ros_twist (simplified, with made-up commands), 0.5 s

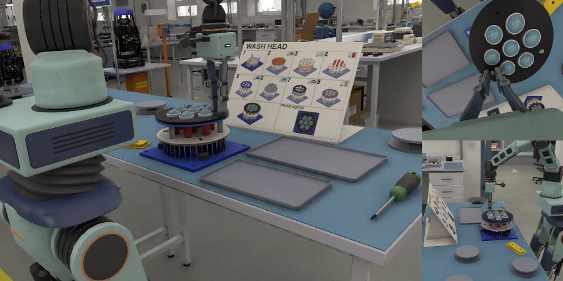R 435 2 139, 0 0 -100, 16 99 0, 15. Base. Camera -334 -738 371, 67 68 -30, 70 -71 -6

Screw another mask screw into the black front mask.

twist: {linear: {x: 0.000, y: 0.000, z: 0.004}, angular: {x: 0.00, y: 0.00, z: 1.75}}
gripper: {position: 0.015}
cmd_vel: {linear: {x: 0.000, y: 0.000}, angular: {z: 0.000}}
